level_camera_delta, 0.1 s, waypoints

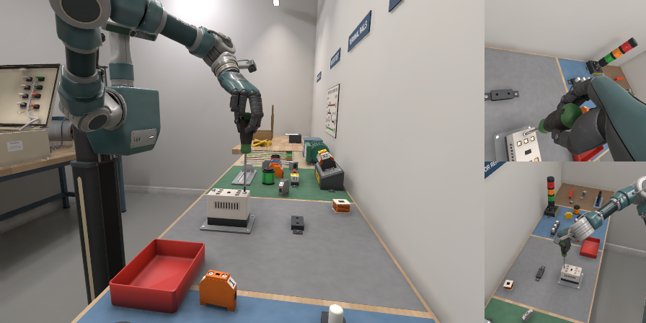R 9 45 677, -2 100 -4, 62 -2 -79, 24, tips 16 27 124, 24 67 125, 6 65 125, -11 43 56, -22 42 51. Base. Camera 302, 0 19 98, 100 0 0

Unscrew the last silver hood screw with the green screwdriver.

R500502500500499500485t503524492i497484495m500493498r501499501l500500500 B500500500
